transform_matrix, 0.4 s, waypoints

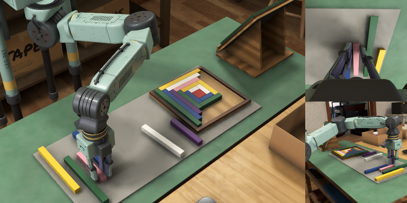R 736 -175 836, 0 0 -100, -1 -100 0, 24. Base. Camera 1419 -580 1769, -57 50 -66, 66 75 0
matrix: 1.000 -0.012 0.003 0.736 -0.012 -1.000 0.000 -0.175 0.003 0.000 -1.000 0.836; gripper: 0.024
base: 0.000 0.000 0.000

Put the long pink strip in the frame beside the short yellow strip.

matrix: 1.000 -0.012 0.004 0.736 -0.012 -1.000 0.000 -0.175 0.004 0.000 -1.000 0.836; gripper: 0.013
